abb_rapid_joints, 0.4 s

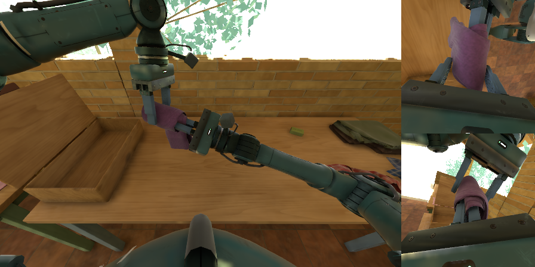R joints 52 35 -66 120 -156 0 -173, 410 80 392, 26 93 25, 78 -35 52, 4. L joints 114 28 -91 89 119 -107 -40, 424 109 401, -17 4 -99, -95 25 17, 66. Torso joints 455. Base. Head 0 40. Camera 114 0 592, 77 0 -64, 0 -100 0
T_ROB_R: MoveAbsJ [51.9,35.1,-65.7,120.2,-156.2,0.4,-173.3], vmax, fine, tool0;
T_ROB_R: g_MoveTo 4.2;
T_ROB_L: MoveAbsJ [113.9,27.6,-90.8,89.0,119.0,-106.8,-39.8], vmax, fine, tool0;
T_ROB_L: g_MoveTo 65.8;
Set_torso [454.7];
Set_base [0.0,0.0,0.0];
Set_head [0.1,39.9];

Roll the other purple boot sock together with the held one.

T_ROB_R: MoveAbsJ [51.9,35.1,-65.7,120.2,-156.2,0.4,-173.4], vmax, fine, tool0;
T_ROB_R: g_MoveTo 0.3;
T_ROB_L: g_MoveTo 59.8;
Set_base [-0.1,0.1,0.0];
